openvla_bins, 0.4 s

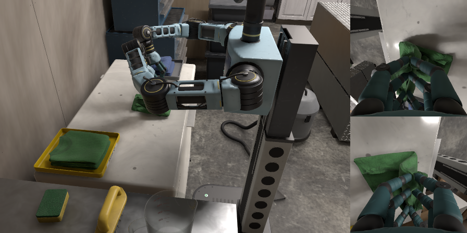R -83 -175 1334, 28 87 41, 95 -17 -27, 1, tips 18 0 129, 19 17 130, -19 14 131, -19 -1 131. L -96 -108 1244, 32 70 64, -94 18 28, 0, tips 18 10 131, 19 -6 132, -19 -5 132, -19 5 132. Base. Camera 764, 1 -81 -59

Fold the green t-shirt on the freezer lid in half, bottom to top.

109 133 141 126 129 128 0 128 128 128 128 128 128 128 128 128 128 128 128 112 134 141 129 128 129 0 128 128 128 128 128 128 128 128 128 128 128 128 128 128 128
